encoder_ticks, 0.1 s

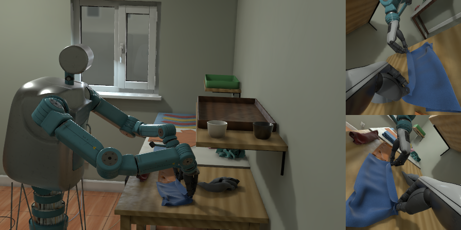R joints 66 20 -40 60 73 -71 -49, 637 -136 50, 2 5 -100, 39 92 5, 0, tips 14 39 125, 18 51 126, 6 50 127. L joints 61 22 -56 87 50 -60 2, 584 36 45, 4 -5 -100, -67 74 -7, 0, tips 15 -42 123, 20 -56 125, 4 -52 123. Torso joints 224. Base. Camera 614 -1772 710, -4 98 -21, 100 4 4
2794,2278,1593,2731,2875,1240,1487,0,14,39,125,18,51,126,6,50,127,2743,2297,1409,3041,2615,1361,2073,0,15,-42,123,20,-56,125,4,-52,123,224,0,0,2048

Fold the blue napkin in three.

2794,2282,1592,2741,2872,1237,1496,0,18,64,115,19,36,119,5,40,121,2744,2297,1407,3046,2609,1352,2082,0,18,-58,116,20,-42,120,4,-49,122,224,0,0,2048
